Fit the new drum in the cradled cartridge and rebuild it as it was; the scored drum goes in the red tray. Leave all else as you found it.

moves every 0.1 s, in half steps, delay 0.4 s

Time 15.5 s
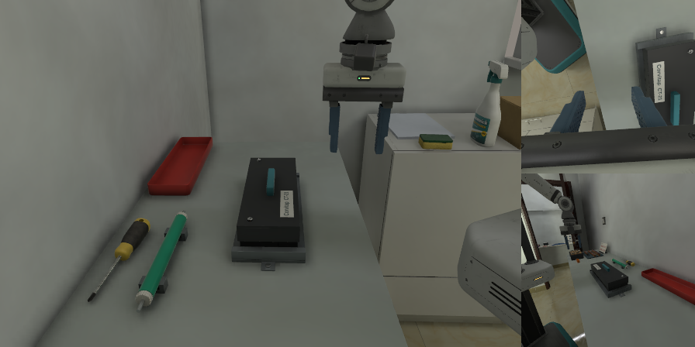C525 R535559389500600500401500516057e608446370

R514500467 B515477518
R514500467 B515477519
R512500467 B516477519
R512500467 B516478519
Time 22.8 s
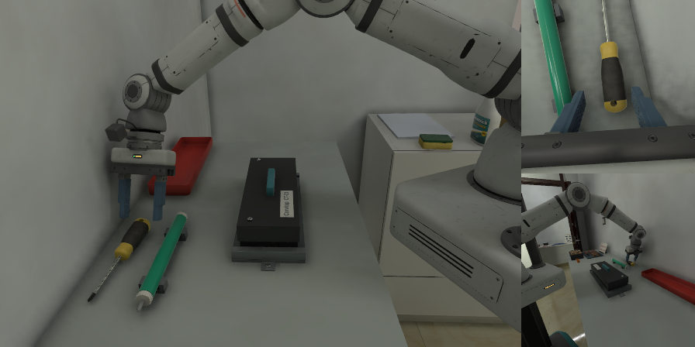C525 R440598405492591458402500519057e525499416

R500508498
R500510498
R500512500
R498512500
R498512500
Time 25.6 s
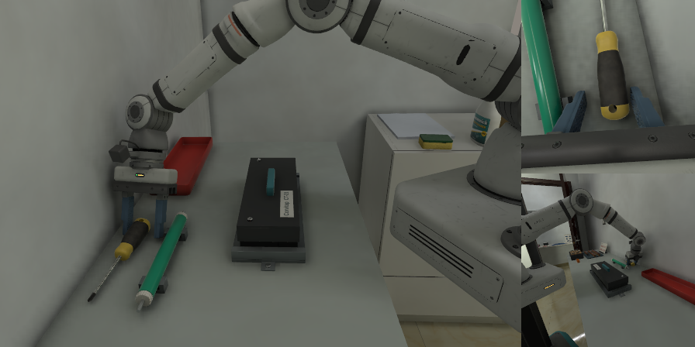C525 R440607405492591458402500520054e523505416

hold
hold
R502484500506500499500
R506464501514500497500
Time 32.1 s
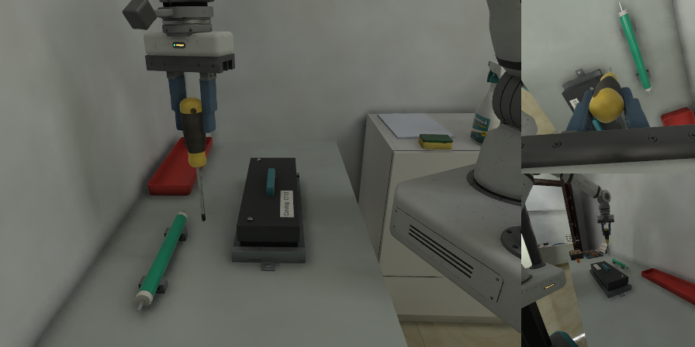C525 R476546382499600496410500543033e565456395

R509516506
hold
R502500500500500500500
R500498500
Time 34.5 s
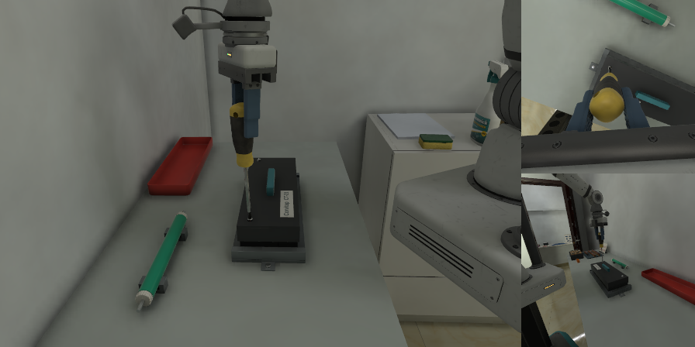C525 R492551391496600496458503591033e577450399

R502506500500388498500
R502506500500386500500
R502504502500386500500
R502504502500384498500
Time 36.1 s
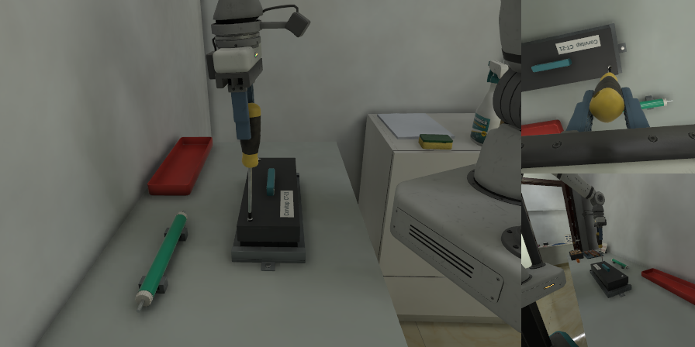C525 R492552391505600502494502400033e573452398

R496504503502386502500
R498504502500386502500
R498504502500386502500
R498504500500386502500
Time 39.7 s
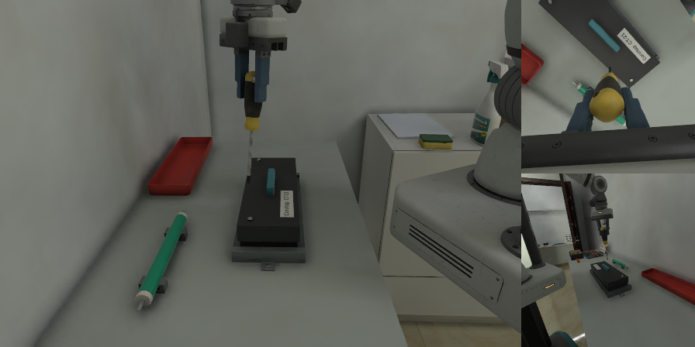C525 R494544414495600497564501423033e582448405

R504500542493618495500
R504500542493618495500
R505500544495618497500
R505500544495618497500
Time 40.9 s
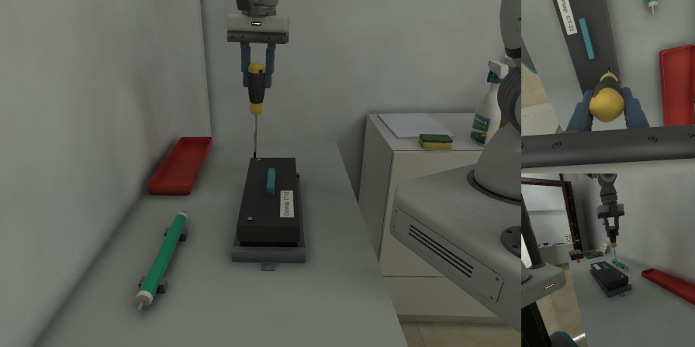C525 R497544442495600498404496529033e581449413

R502502540495612497500
R502512530495582497500
R503520516498546498500
R501516506500520500500
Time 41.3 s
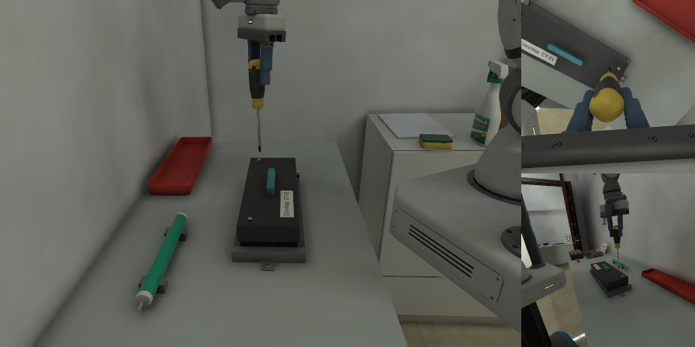C525 R498544451495600497458500591033e580450417

hold
hold
hold
hold
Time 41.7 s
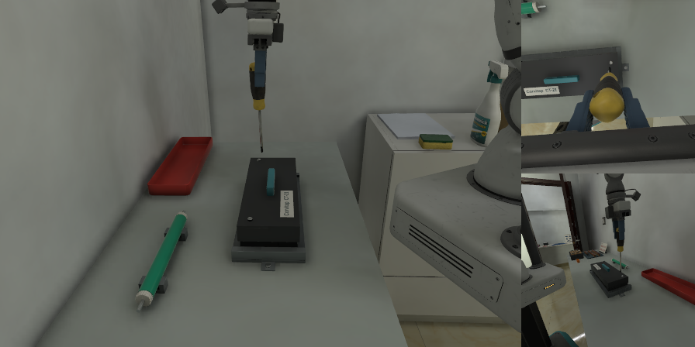C525 R498547456495600497508503600033e578451419

R498502500
R496506501
R494510501
R494510501
R494510501
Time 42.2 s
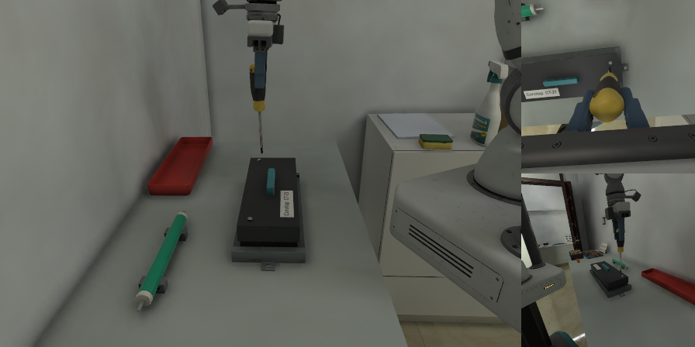C525 R498547456495600498509503600033e578451420

R496510499502500500500
R498512498
R500510500
R500510502
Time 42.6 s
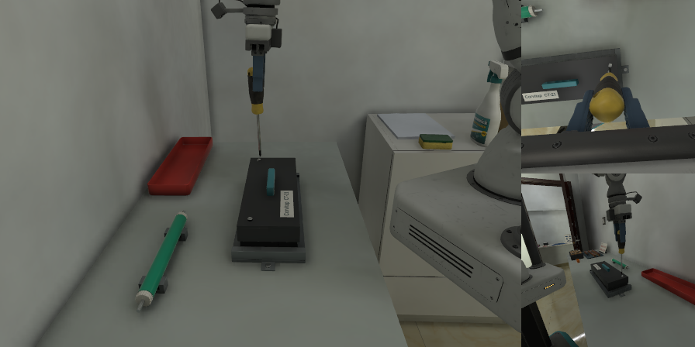C525 R497549457495600498509503600033e577452420

R500512500
R500500500
hold
hold
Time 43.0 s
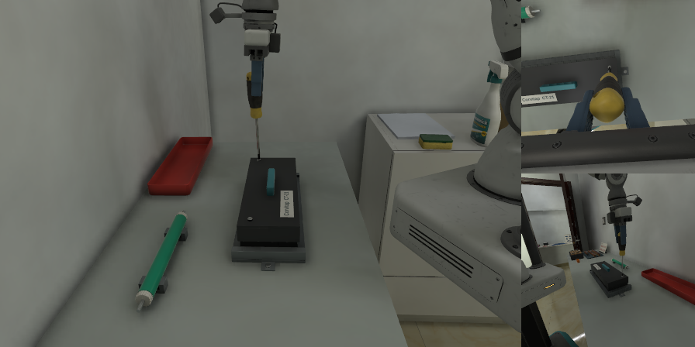C525 R497551457495600498509502600033e576453420

hold
hold
hold
R500502500500456500500
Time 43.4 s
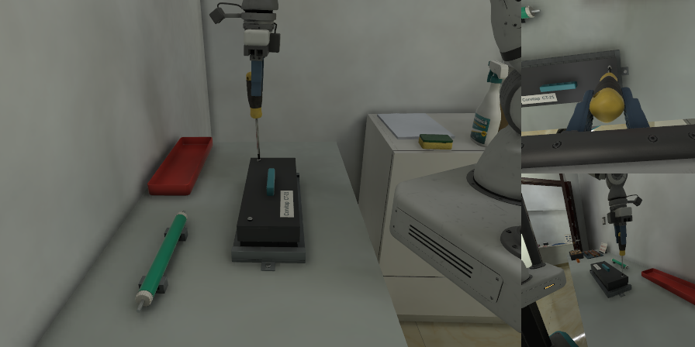C525 R497551457495600498509502600033e576453420

R502506500500410500500
R502506500500388500500
R502506500500386500500
R500506498500386500500
R500506500500386500500
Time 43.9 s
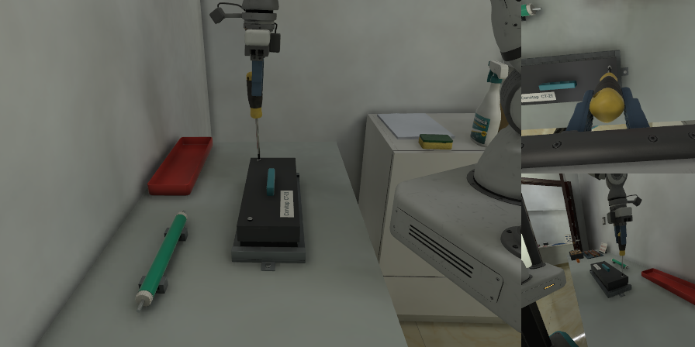C525 R497551457495600498498502600033e575453421

R500504500500386500500
R502504500500386500500
R502504500502386500500
R502504500502386500500
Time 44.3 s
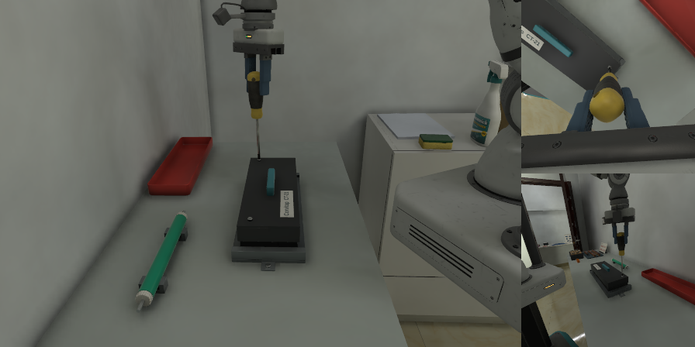C525 R497552457498600495427502568033e574454422

R502504500500384500500
R500504502500386498500
R500504502502386498500
R502504500502386500500
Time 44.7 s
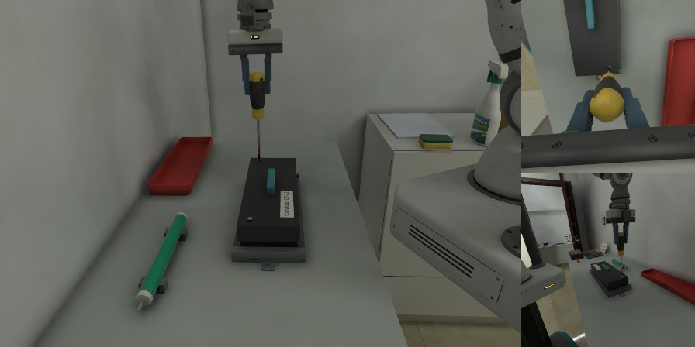C525 R497552457502600495400501493033e572454422

R502504502500386500500
R502504502500386500500
R500504502502386500500
R500504500502386500500
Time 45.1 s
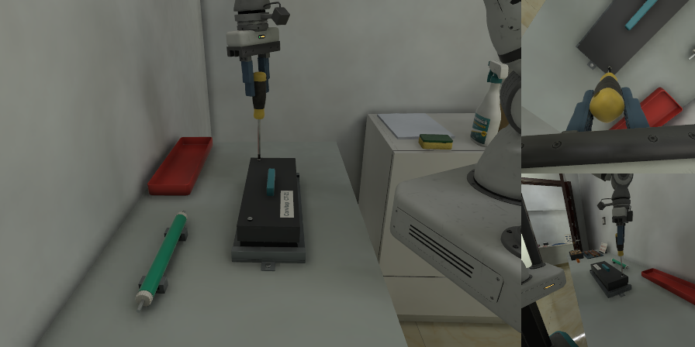C525 R497552457505600498437502423033e571455422

R500504500502386500500
R500504502500386500500
R500504502500386500500
R500504500500386500500
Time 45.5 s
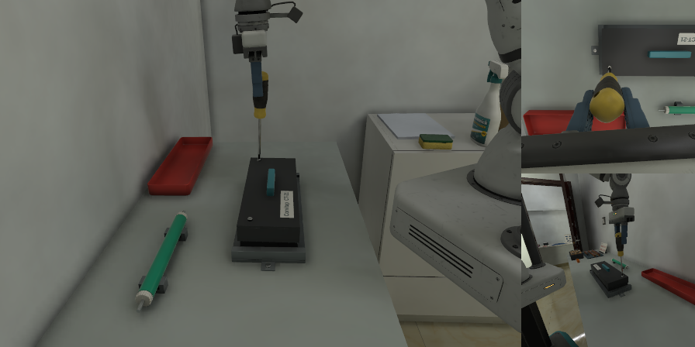C525 R497552457504600502513502401033e572454421

R500504500502384500500
R500506500500386502500
R500506500500386500500
R500506500500388500500
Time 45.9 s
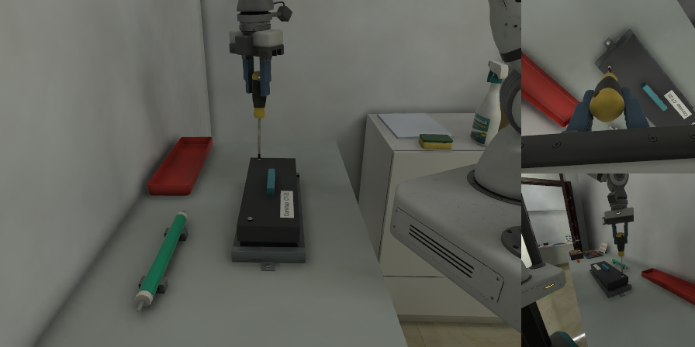C525 R497552457501600505581502441033e574453420

R500506500500400500500
R500506500500418500500
R500506500500450500500
R500506500500480500500
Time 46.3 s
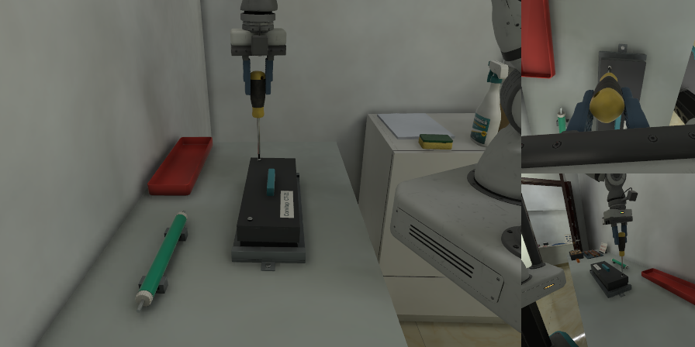C525 R497552457497600504598502519033e575453419

hold
hold
R500504500500504500500
R500502500500506500500
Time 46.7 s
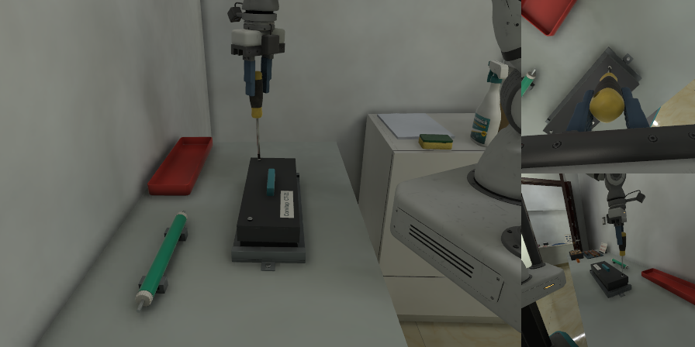C525 R497552457495600502572502570033e576452420

R500498500500506500500
R500490500
R500468500
R497452495498508500500
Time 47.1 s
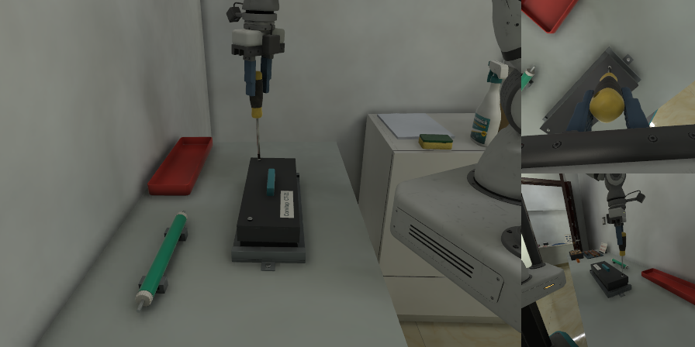C525 R497552457495600502571502571033e576452420

R480458471492542500500
R463476446484580499500
R449494431479602496500
R448506427476610493500
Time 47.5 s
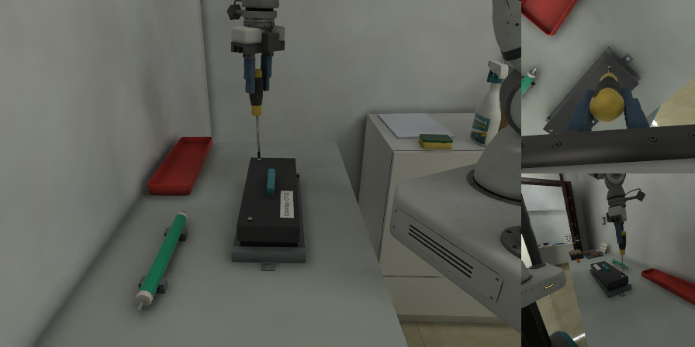C525 R497549457495600502573502569033e577452419

R448512427476612491500
R448512427477612486500
R448510425476612482500
R448512425476612480500
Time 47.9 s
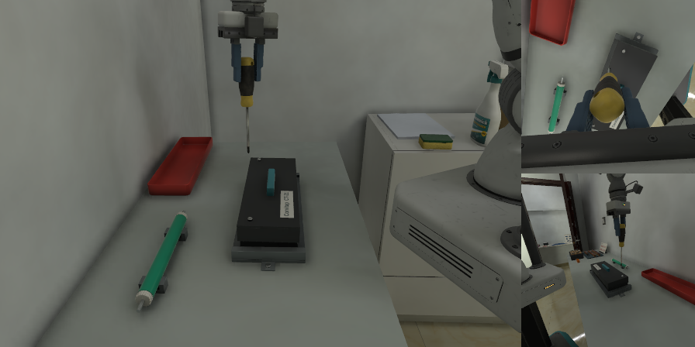C525 R490543448495600495596507527033e575453418

R446512425477610476500
R446510427476610474500
R446512427476608470500
R448510427475608466500
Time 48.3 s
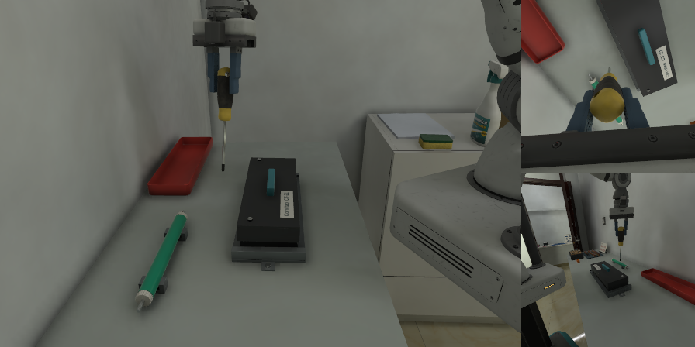C525 R479546432494598482586496449033e567456416

R448510427474606462500
R448510425474606461500
R448510427475604456500
R448510427474602454500
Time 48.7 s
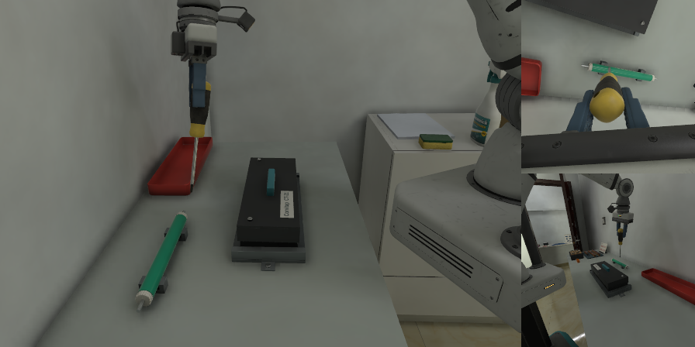C525 R468548417493595471522473406033e558461414

R446510427474602450500
R446512427473600448500
R447516431473596446500
R451528439471586449500
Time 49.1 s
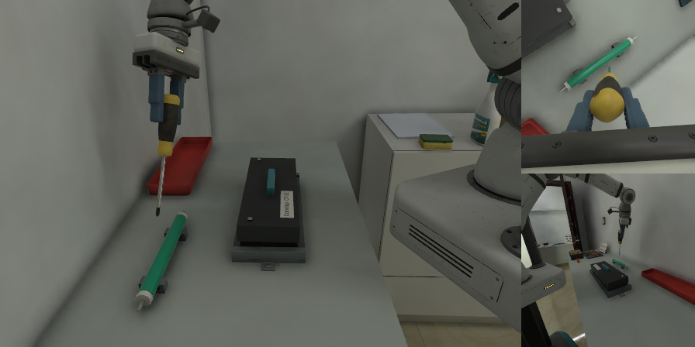C525 R457551401493591459445462426033e549468412

R461550469474556464500
R473574499477524486500
R482586520480508500500
R486584523482502502500
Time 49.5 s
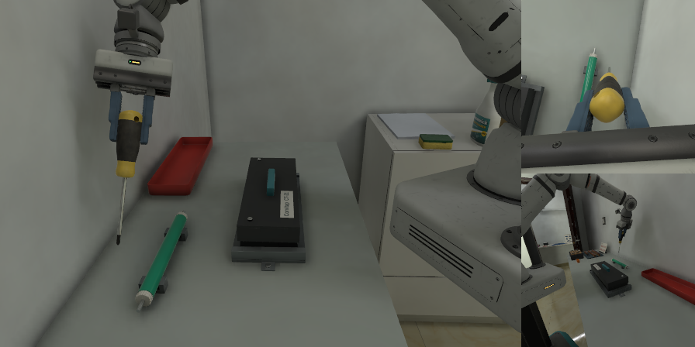C525 R446554386492585448402484489033e540476408

R489566518486500503500
R492546512490500502500
R497524507
R500508502498500500500
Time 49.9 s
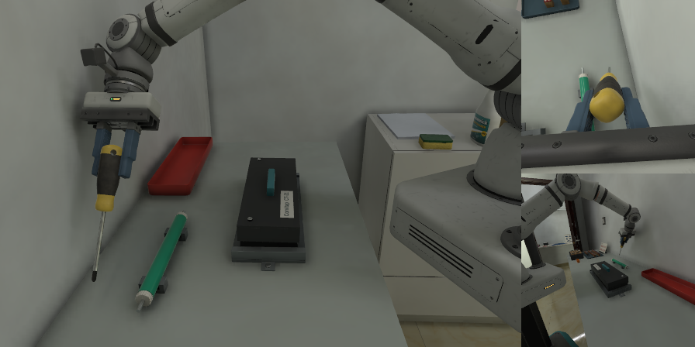C525 R439567383490576436401500516033e531487411

hold
hold
hold
hold
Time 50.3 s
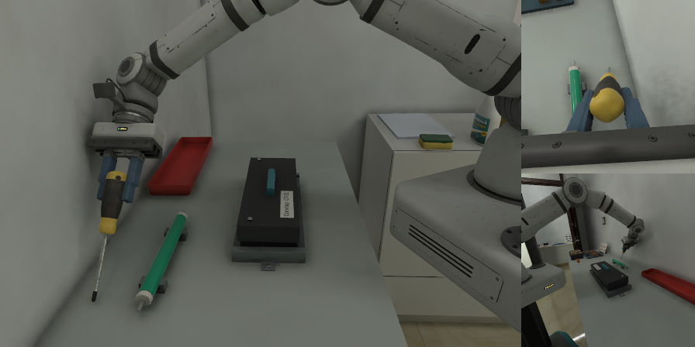C525 R438578386489571430401500516033e527495415

R502512510502500500508
R502528522506500499500
R503544534508500498500
R504556540512500498500
R506564542514500499500
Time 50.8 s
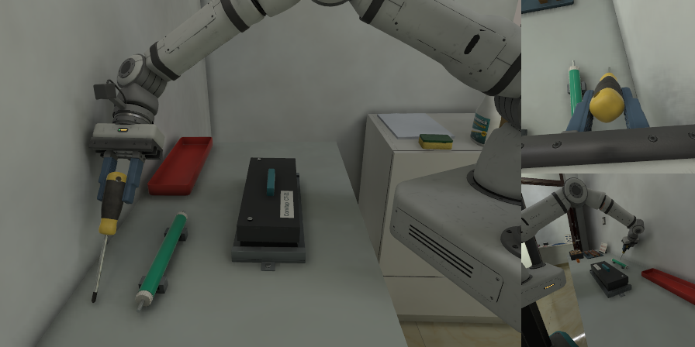C525 R438578386489571430401500516033e527495415

R506566538514500499500
R504560528512500498500
R502552522510500498500
R503544516508500498500
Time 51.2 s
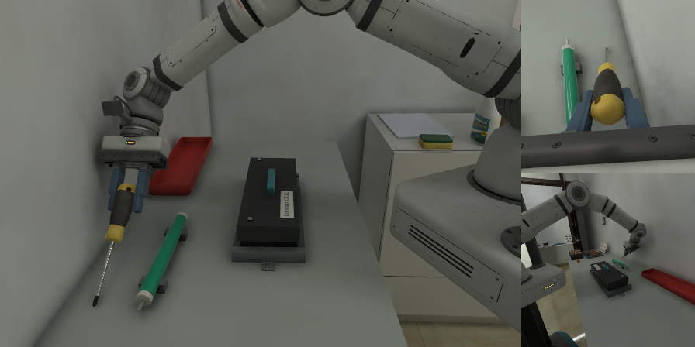C525 R439588393490575435401500516033e526499417

R502538512506500499500
R502532508506500499500
R502528508
R501516504
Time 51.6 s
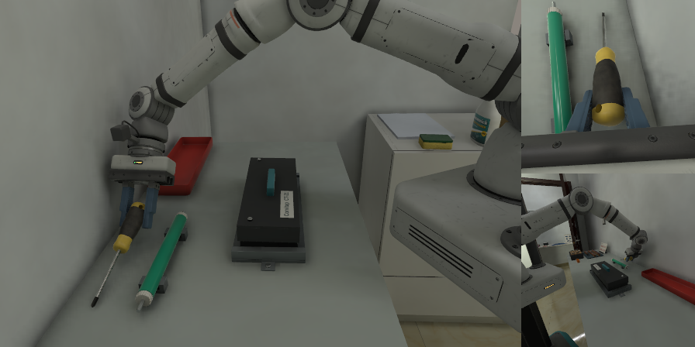C525 R439600399491580441401500516033e523504419

R500506502502500502500
hold
hold
R500500500500500498513
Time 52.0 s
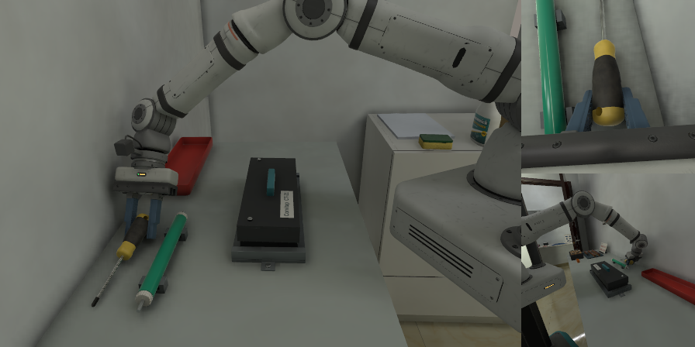C525 R440606401491582443401500516033e522508419

hold
R500498500500500500500
R502498500
R502496500
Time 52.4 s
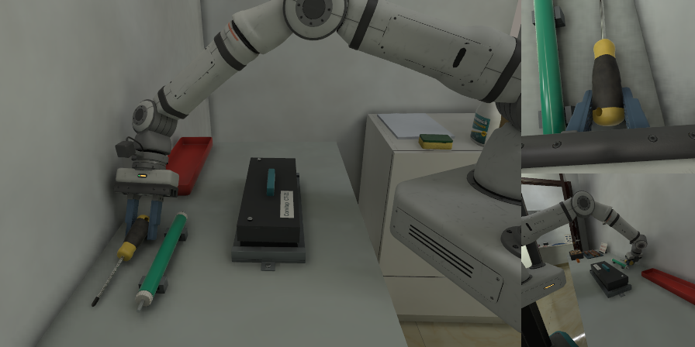C525 R440607401491582444401500516033e522508419

R500484500
R500462500
R500424500
R508396498502504498497
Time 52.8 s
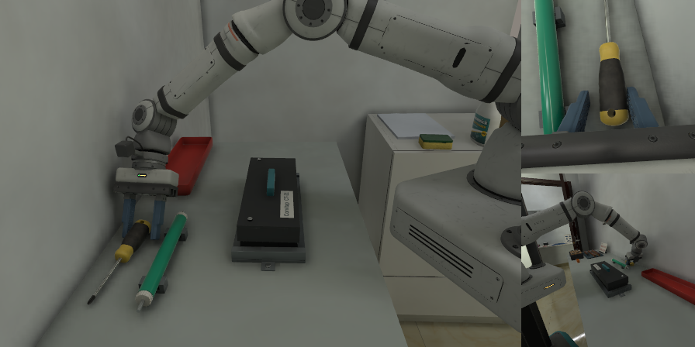C525 R440607401491582443401500516046e522508419

R537398492509520486500
R576422484521538471500
R608456478531556463500
R626486476537568462497
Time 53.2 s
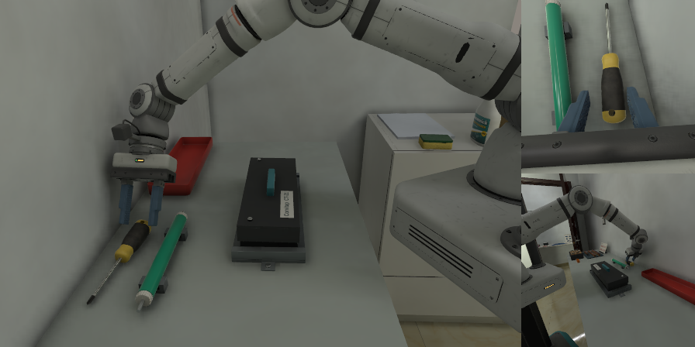C525 R440596401491582443401500516046e524503419

R634504475540574465500
R634506477541576469497
R628506478540574476500
R618510480537570482497
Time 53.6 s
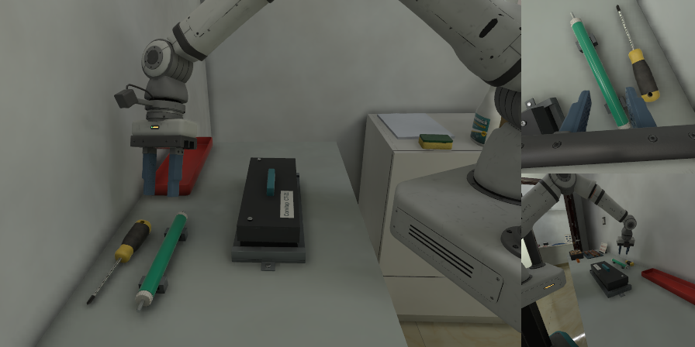C525 R456582398493591460413514547040e536481413

R585520487527550490500
R545530493515528495497
R516524499
R504512499502504498497
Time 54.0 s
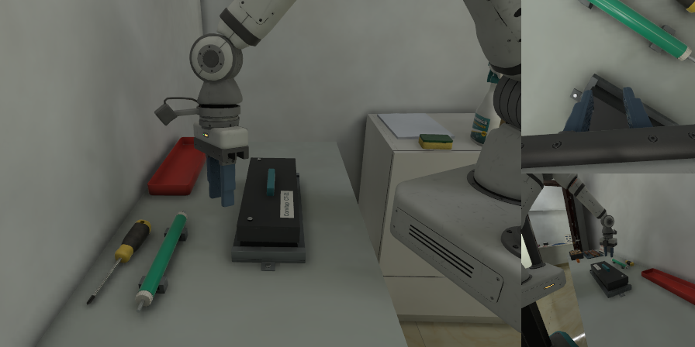C525 R483583393498599490452508588034e553464402

hold
R500500500500500500497
hold
R500500500500500500497
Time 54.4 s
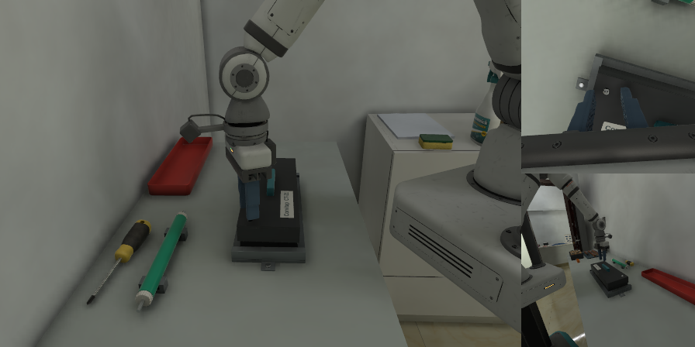C525 R492588391500600500470500595028e557461397

R500502498
R500506498
R500510498
R502510498
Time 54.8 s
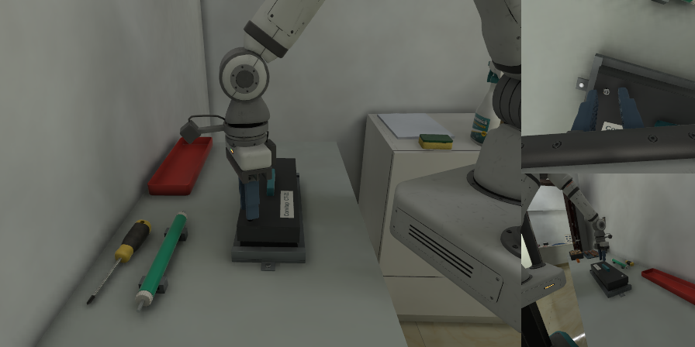C525 R492588391500600500470500595022e556462397

R502510498
R500510500500498500497
R500510500
R500510500500500500500
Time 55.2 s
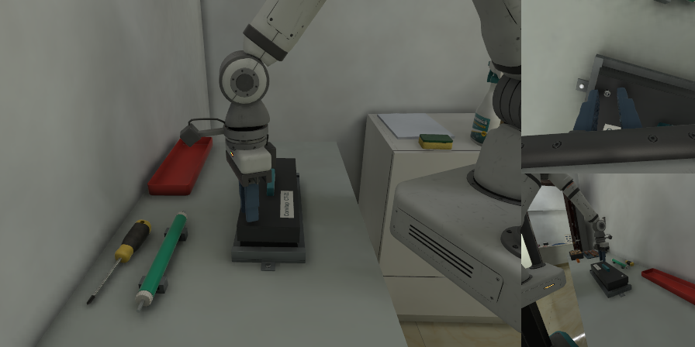C525 R492589391500600500470500595022e556462397

R500510500
R500500500
hold
hold
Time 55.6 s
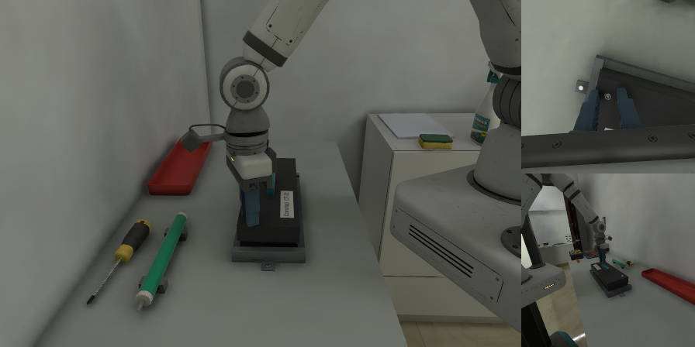C525 R492591391500600500469500595019e554463396

hold
hold
hold
R500498500500500500497
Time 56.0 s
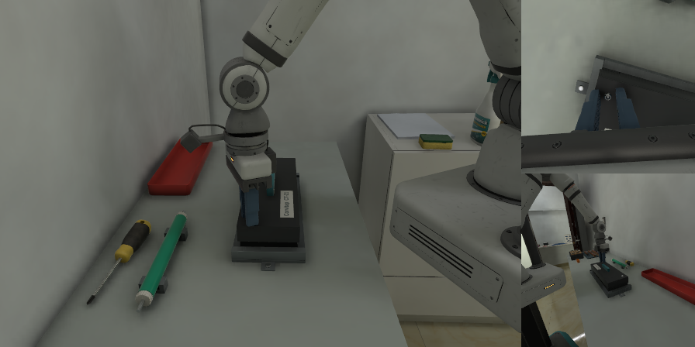C525 R492591391500600500470500595019e554463396

R500498500500500500481
hold
hold
hold
R500500500500492500500
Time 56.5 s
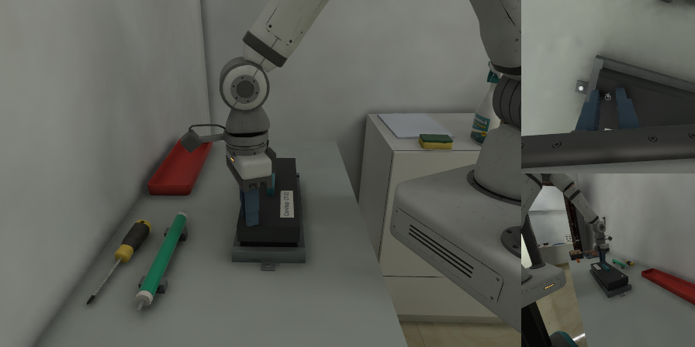C525 R492591391500600500470500595019e554463396

R500500500500452500500
R500500500500410500500
R500500500500388500500
R498500500500382500500
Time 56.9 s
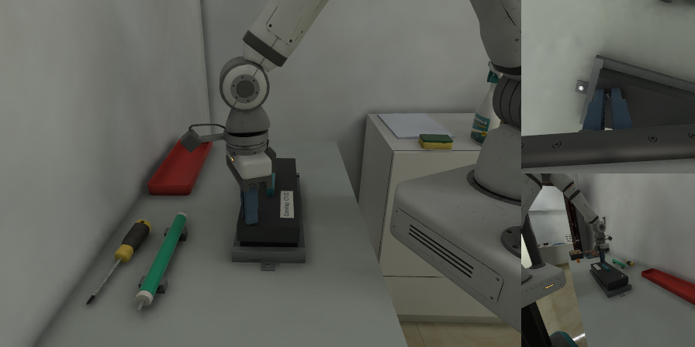C525 R492591391500600500470500595008e554463396

R498500500498382500500
R500500500498382500500
R500500500498382502500
R500500500500380502500
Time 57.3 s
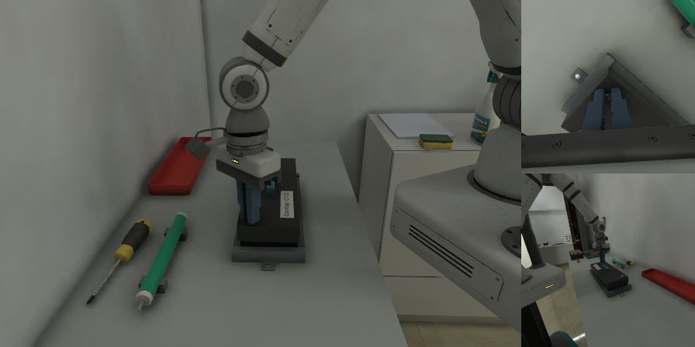C525 R492591391500600500425500567008e554463396

R500498500500380500500
R500498500500382500500
R500498500500382500500
R500498500500382500500
